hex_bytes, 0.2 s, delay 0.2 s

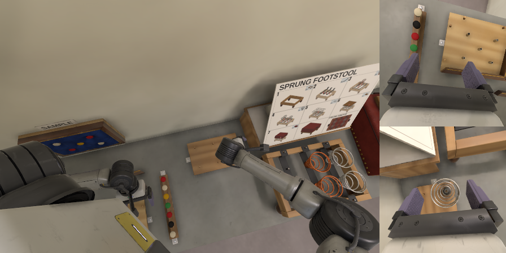R 236 725 153, 59 79 14, 23 0 -97, 94. L -198 733 -46, 14 82 -55, -97 0 -24, 94. Base. Camera 872, 0 94 35, 100 0 0

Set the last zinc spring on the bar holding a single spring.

7607FA8CC800800800007800800800800800800000800800800
